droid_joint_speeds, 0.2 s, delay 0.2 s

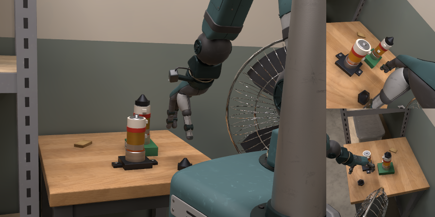R joints 11 9 138 -4 0, 484 -70 103, 1 0 -100, 98 -20 0, 96, tips 15 -12 123, 21 103 125, 4 106 126. Torso joints 625. Camera -292 488 334, 82 -54 -19, -54 -84 5

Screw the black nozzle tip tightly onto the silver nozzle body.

[0.02, 0.24, 0.02, -0.27, -0.01, 0.00, 0.000, 0.000, 0.000, 0.000, 0.000, 0.000, 0.000, 0.000, 0.000, 0.000]
